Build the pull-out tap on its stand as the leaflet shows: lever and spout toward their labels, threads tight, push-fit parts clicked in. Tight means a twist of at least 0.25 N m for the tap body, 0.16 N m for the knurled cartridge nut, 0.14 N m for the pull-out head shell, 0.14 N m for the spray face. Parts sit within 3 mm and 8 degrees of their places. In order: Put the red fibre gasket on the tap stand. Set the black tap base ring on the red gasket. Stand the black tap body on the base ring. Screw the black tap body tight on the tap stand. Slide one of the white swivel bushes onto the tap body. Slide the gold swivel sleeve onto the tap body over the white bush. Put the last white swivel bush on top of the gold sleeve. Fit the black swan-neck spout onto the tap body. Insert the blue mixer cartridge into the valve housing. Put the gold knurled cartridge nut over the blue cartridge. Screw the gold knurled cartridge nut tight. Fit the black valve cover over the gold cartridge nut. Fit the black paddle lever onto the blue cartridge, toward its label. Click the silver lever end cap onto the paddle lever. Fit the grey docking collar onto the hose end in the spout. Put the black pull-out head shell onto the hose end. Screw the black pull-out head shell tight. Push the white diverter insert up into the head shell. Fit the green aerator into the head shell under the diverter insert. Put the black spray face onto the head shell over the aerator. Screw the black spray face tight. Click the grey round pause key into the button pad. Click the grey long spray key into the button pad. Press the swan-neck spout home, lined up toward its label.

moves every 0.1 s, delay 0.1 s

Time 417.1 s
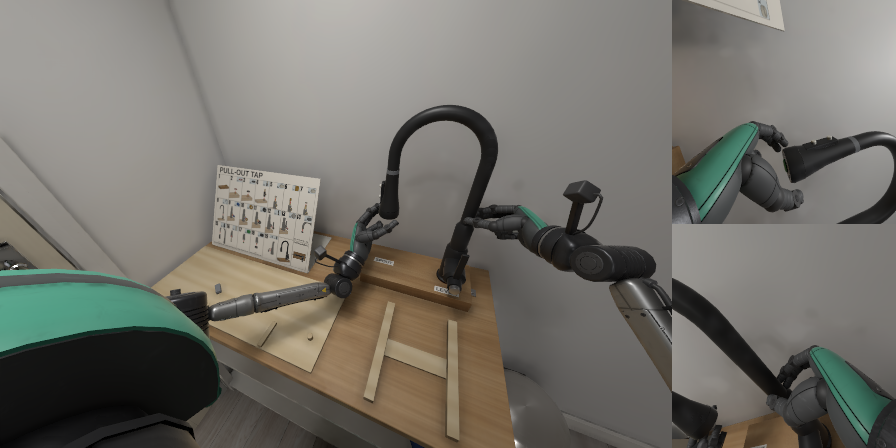C536 R575575356432541561567500574019t524529624i522563624m507562623r490543556l478542551e588586229 L529579375582444513515498401066t515493625i524413625m507413626r490460566l478461559e426584305 E532531

hold
L499500501
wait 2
Rt496544477m495482491
L499500501
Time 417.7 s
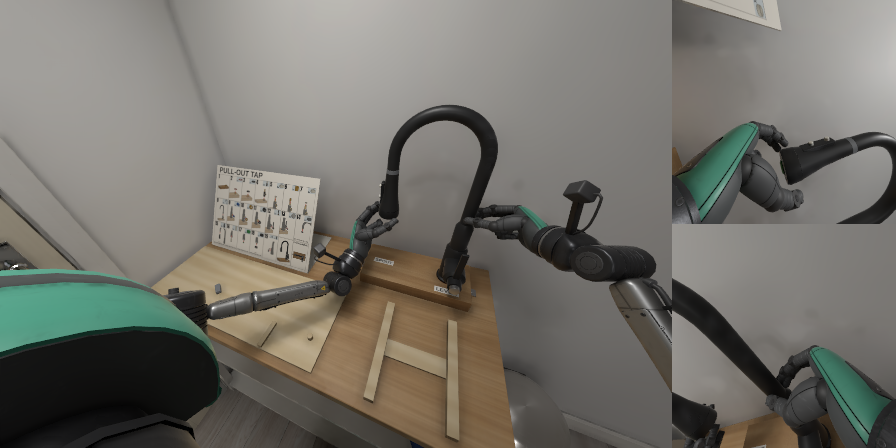C536 R575575356433541561567500574019t524528624i523562624m510562623r490543556l478542551e588586229 L529578375582444513514498401066t515493625i524413625m507413626r490460566l478461559e426583305 E532531

hold
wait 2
Lt500496500i500505500m500505500
hold
Rt499543478m497481491 Lt500496500i500505500m500505500
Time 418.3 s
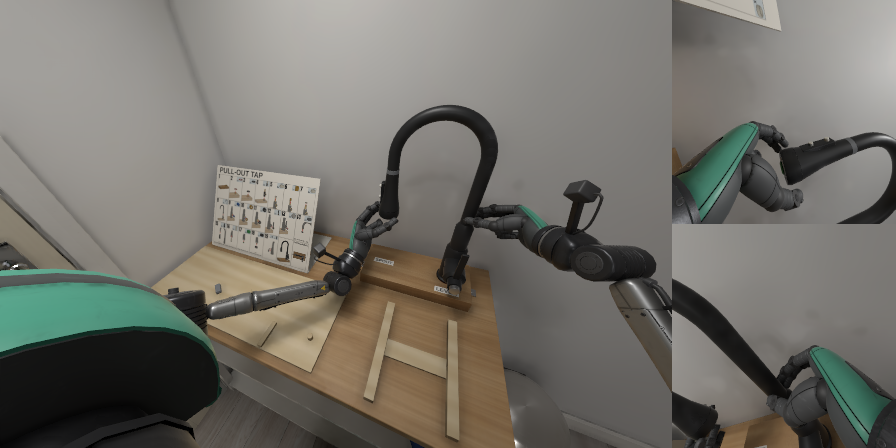C536 R575574356433541561567500574019t523528624i522562624m508562623r490543556l478542551e588586229 L529578375582444513514498401059t515491625i524417625m507417626r490460566l478461559e426583305 E532531

Lt500496500i500505500m500506500
Lt500496500i500505500m500506500
Lt500496500i500505500m500506500
Lt500496500i500501500m500501499
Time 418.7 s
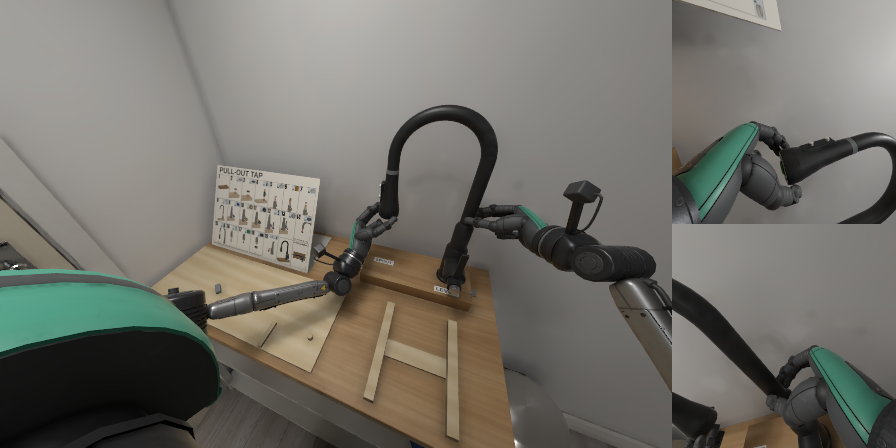C536 R575575356433541561567500574019t524528624i523562624m510562623r490543556l478542551e588586229 L529578375582444513514498401049t515486625i524422625m507422626r490460566l478461559e426583305 E532531

Lt500496500i500499500m500500499
Lt499500500i500499500
Rt499544477m495481490 Lt500492499i499506500m500507499
Lt501482497i499511499m499512498r500500497l501500497
Lt502475494i499514498m499515496
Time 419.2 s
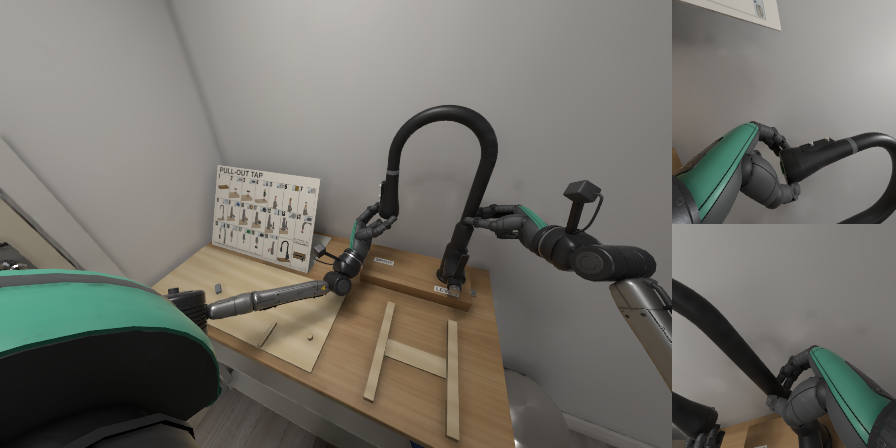C536 R575574356433541562567499574018t522528624i522562624m503561622r490543556l478542551e588586229 L529578375582444513514498401046t515483624i524422626m506423625r490460565l478461559e426583305 E532531

Rm504484493 Lt502475494r500500497
R497501502i499483493m505488496 Lt502474494i499514497m500515496r500500497l501500498
Ll500500498
Lr500500497l500500498
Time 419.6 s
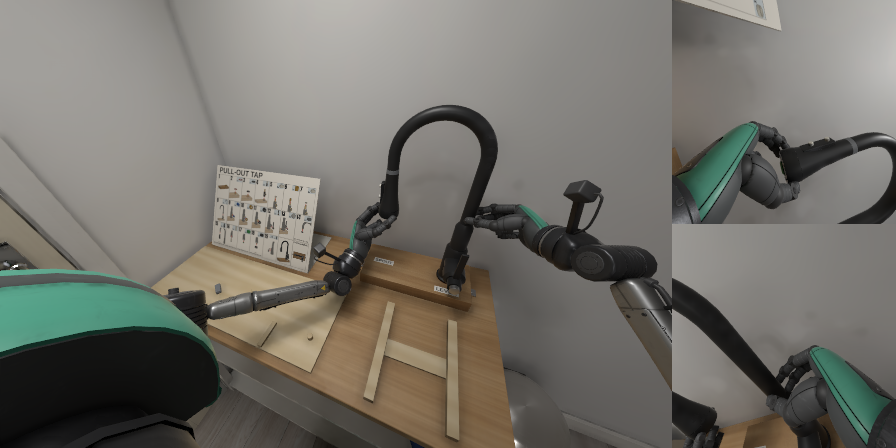C536 R575575356433542561567499574017t524528624i524562624m504559621r490543556l478542551e588586229 L529578375582444513514498401044t515482624i524423625m506424625r490460561l479461555e426583305 E532531

Lr500500497l500500498
hold
L500499498500490500500r500499498l500499498
L501499496501474499500e520524483
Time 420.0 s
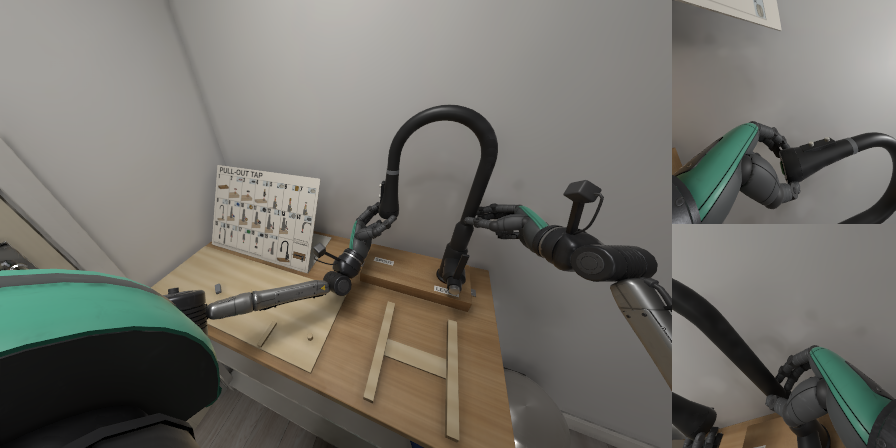C536 R575575356433542561567500574018t524528624i524561624m505559621r490543556l478542551e588586229 L529578375581444517519498402044t515483624i524423625m506424625r490460558l479460553e427585304 E532531

L502500495501461499500e538534476
L503500495500456499500r499499499l500499499
L503500496499465500500
L502500498499481500500
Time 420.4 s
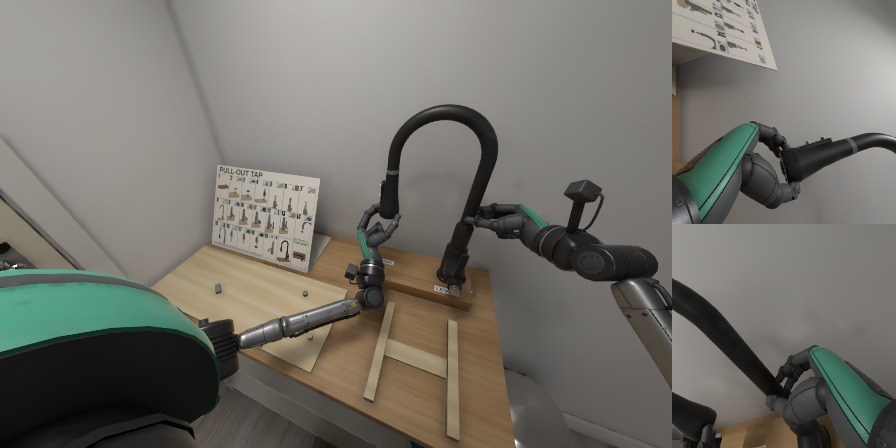C536 R575574356433541561567500574018t524528624i524561624m505559621r490543556l478542551e588586229 L529578375561444556566498425044t515483624i524423625m506424625r490458557l478459551e444597295 E532531

L500500499t501474494r500499499l500499500
Rt499545475m500487496
hold
Lt500487498i499507499m500507498
Lt500501500i500501500m500501500
Li500499500m500499500
Lt500501500i500499500m500499500
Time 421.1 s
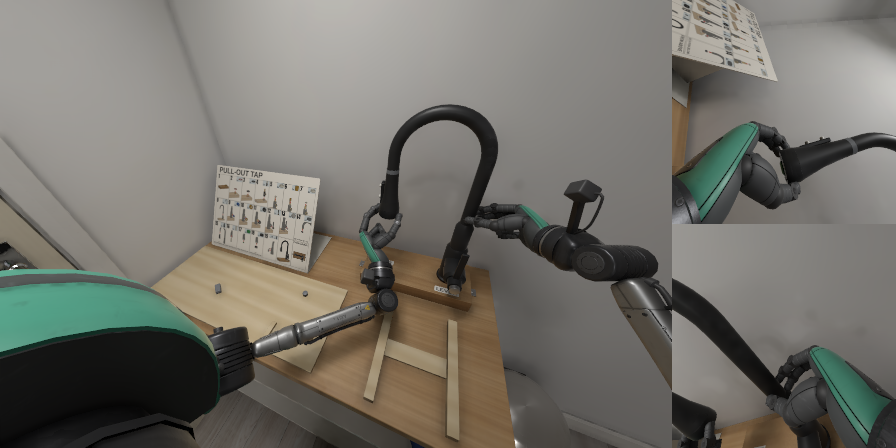C536 R575574356433542561567499574017t524528624i524562624m505559621r490543556l478542551e589586229 L529578375558444559570498429047t515484624i524422625m506422626r490458556l478458551e446597294 E532531

Lt500502500i500498500m500498500
Rt500545476i496483493m501488497 Lt500503500i500498500m500498500
Lt500508500i500492500m500492500r500501504l500501501
Lt500509500i500491500m500491500l501502505
Lt500506500i500495500m500494500r500503504l500501503
